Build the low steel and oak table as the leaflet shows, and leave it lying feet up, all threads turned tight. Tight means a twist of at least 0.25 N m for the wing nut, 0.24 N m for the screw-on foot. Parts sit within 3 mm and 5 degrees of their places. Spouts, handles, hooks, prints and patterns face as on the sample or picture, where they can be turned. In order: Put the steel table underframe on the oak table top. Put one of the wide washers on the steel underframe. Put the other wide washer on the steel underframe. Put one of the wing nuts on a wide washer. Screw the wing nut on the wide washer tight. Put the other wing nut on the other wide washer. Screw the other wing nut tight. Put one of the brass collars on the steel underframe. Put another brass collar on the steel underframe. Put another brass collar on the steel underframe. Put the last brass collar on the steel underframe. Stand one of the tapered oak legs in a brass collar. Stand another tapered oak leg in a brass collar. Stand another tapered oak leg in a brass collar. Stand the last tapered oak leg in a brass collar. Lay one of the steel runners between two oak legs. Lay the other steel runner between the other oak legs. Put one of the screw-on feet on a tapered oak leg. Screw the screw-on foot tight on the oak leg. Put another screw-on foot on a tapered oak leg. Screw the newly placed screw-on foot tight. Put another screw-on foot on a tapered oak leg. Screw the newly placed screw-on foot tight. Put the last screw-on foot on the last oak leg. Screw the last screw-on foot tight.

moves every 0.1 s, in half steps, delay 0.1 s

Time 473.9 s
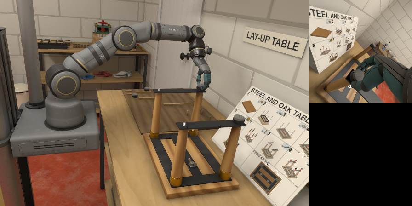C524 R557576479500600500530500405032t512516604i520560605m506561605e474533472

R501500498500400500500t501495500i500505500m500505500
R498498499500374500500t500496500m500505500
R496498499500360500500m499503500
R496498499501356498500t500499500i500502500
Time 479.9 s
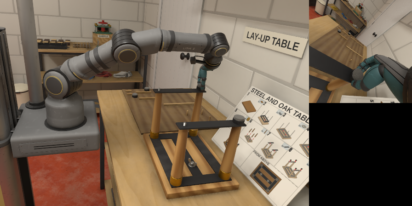C524 R557577479500600500516500599028t512518604i520559605m505558605e479532436

R498502499500636500500t502517496i499492498m500493498
R498502499500646500500t502517496i499493498
R498504499500650500500t503516496m500494498
R498502499501650498500t503515497i499494499
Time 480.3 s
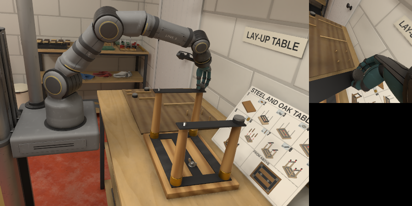C524 R557577479499600499578502562028t512518604i520559605m505558605e464517441

R497502500501648498500t504517496i499492499m500493498
R499500502501646496500t504521494i499489498m500490497
R502500501500646497500t504522493i499487497m500488496
R502500501498650496500t504521494
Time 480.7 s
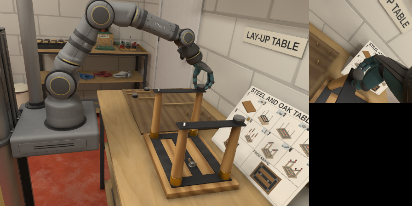C524 R556577479498600501599502488028t512519604i520560605m505559605e458514455

R502500501495652496500
R503500503495650496500
R503500503495644496500t503520494i498490497m500491497
R503500503497628497500t502515497i499493499m500494499
